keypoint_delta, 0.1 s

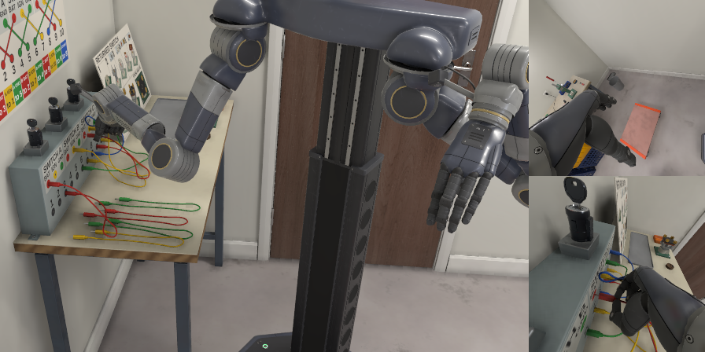R -453 761 1499, -41 91 8, 19 0 98, 0, tips 17 36 106, 19 51 107, 7 45 63, -10 43 56, -22 42 51. L 321 480 765, 0 100 0, 58 0 81, 96, tips 15 12 123, 21 -106 124, 4 -106 125, -13 -107 122, -28 -104 102. Base. Camera 885, 2 50 87, 100 -5 0

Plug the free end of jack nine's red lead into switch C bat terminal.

R498499499499500500498500500t502511494i502491494m500500501r500500500l501499500 L500500500 B500500500
